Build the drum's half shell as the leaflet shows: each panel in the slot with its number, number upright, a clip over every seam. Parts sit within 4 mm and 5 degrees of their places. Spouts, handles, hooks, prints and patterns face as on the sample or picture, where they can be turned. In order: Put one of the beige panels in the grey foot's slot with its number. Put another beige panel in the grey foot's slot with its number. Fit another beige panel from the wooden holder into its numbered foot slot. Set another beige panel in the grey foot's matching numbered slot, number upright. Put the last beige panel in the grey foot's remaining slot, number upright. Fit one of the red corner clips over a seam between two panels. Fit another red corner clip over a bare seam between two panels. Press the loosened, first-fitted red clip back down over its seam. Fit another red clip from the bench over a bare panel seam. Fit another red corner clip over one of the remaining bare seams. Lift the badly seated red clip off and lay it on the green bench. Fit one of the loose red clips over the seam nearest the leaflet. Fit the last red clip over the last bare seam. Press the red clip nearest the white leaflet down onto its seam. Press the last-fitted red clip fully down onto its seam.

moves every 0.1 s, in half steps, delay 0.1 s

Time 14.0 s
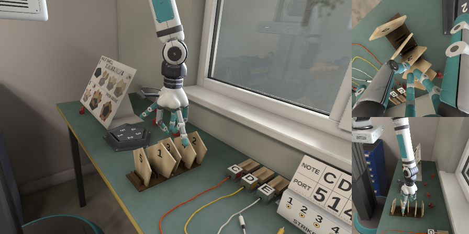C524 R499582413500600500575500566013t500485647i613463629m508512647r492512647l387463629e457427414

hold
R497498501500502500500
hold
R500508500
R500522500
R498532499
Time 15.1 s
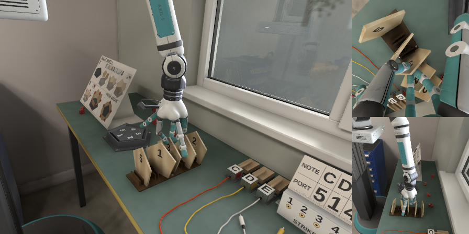C524 R500593413499600500576500566013t500485647i613463629m508512647r492512647l387463629e460435414

hold
hold
R496498499
hold
Rt500502500m499498500r501498500
Rt500505500m497496500r503496500
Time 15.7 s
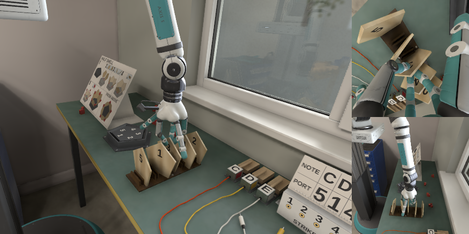C524 R499593413500600500576500566013t500485647i613463629m508512647r492512647l387463629e460437414

Rt500505500m497496500r503496500
Rt500505500m497495500r503495500
Rt500502500m496494501r504494501
Rt500506496m496495496r504495496
Rt500517488i497501503m490487488r510487488l503501503
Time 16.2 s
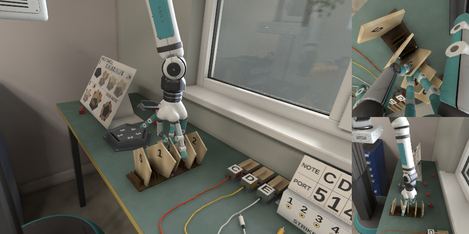C524 R499593413500600500576500566005t500489648i613463629m507508649r493508649l387463629e460436414

Rt500527480i494502505m485481480r515481480l506502505
R498492499t500527479i493502506m484479480r516479480l507502506
R498466499i494502505l506502505
R496438505i494502505l506502505
R492432527500510506500i494502505l506502505
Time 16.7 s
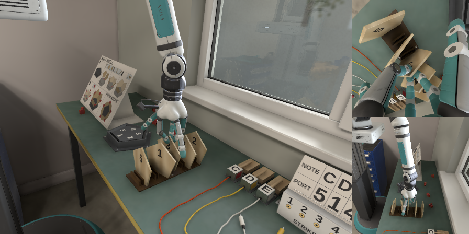C524 R499591413500600500576500566001t500492645i606466635m506507647r494507647l394466635e459434414

R483442556501522515500i494502504l506502504
R477462588500534523500
R472482612497544531500
R466502622491548535500i496501502m485480482l504501502
R466514622487546534500i495502503l505502503
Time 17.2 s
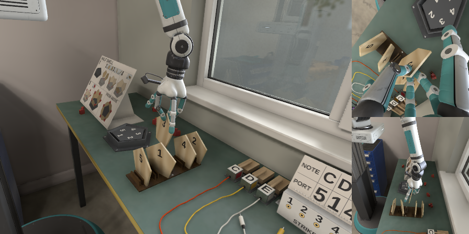C524 R495578431483599501588514545001t500492645i598468640m506507647r494507647l401468640e456426426

R469524610486542531500
R473530594486536527500i496501502l505501502
R479528571488526519500
R486522548491518512500i497501501l503501501
R491512524495510507500i497501501l502501501
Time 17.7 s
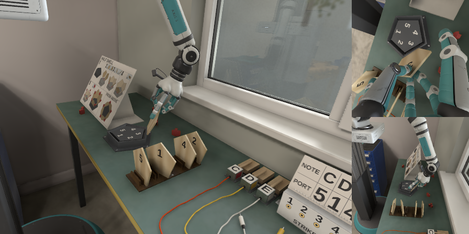C524 R486584459458591498590542508001t500492645i592470644m506507647r494507647l409470644e458443443

hold
hold
R501498498503500499500
hold
hold
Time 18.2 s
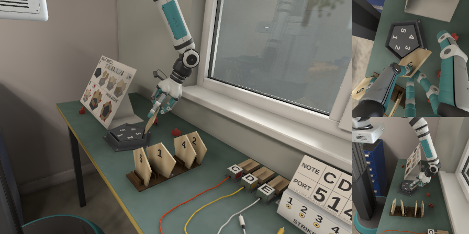C524 R485586462455589498589545503001t500492645i589471645m506507647r494507647l411471645e458446445

R494510498
R490522498t500526479
R489524500
R492520499
R490520498
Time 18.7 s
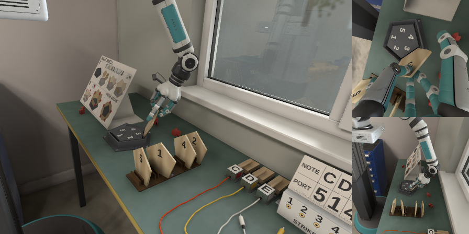C524 R484590462455589498589545503001t500492645i589471645m506507647r494507647l411471645e458449445

R486518497
R484518498
R485516499
R492510499
R496502499
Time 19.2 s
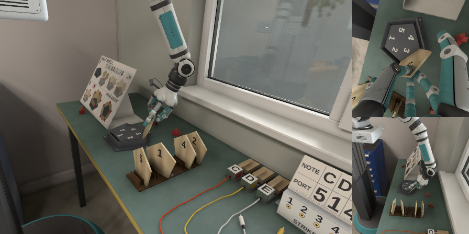C524 R481595462455589498589545503001t500492645i589471645m506507647r494507647l411471645e458452446

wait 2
Rt500521485m489485488r512484487
Rt500507495m496495496r504494496
Rt500499500m500500499r499500500
Rm500500499
Rr500500499
Rt500500499m500501500r500500499
Rt500498499m501502500r499502499
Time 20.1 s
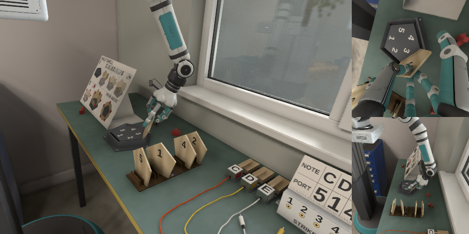C524 R481596462455589498589545503006t500490646i589471645m507509647r493509647l411471645e458452446

Rt500497500m502502500r499503500
Rt500497500r499502500
Ri508497496m501502500l492498496
Rt500500501r499501500
Ri510497494l490497494
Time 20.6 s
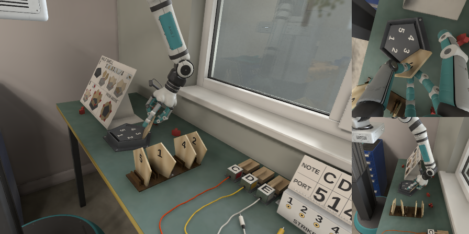C524 R481596462455589498589545503012t500486645i593469643m509512647r492511647l407470643e458453446

Rt500500501i512496492l488496492
Rt500499500i512496491l488496492
Ri510497492l490496492
R501494498t500499500i507498494l494498494
R511470498l497499497
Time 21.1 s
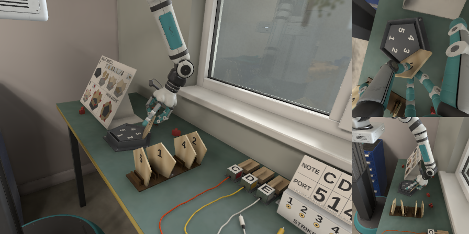C524 R481596462455589498589545503013t500486646i609464632m509512647r491512647l391465633e458453446

R522446498498502499500
R528446489493516497500
R526460478487530495500
R524472466482544491500l496499496
R524478460478554490500
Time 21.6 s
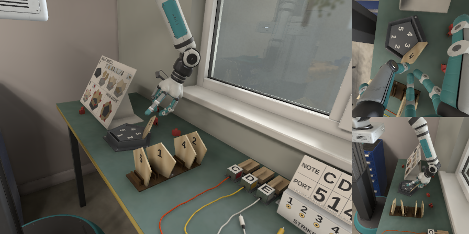C524 R487585459458591499590541486014t500486646i612464630m509512647r491512647l391464632e458445443

R525478456476562489500
R528478455477568487500i501500499l498499498
R529478453477568487500
R527482452477568487500
R527486452479570488500l496499496
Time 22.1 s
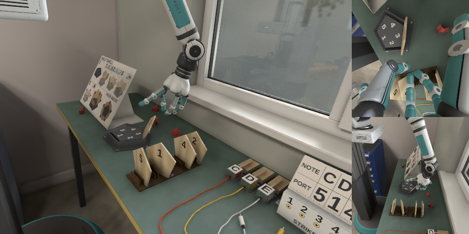C524 R496579447469595501566523428014t500486646i613464629m509512647r491512647l391464632e458436435

R529488453482570487500
R529494453483570487500
R527498452485572488500l497499497
R527502452485572488500
R529506453485570488500
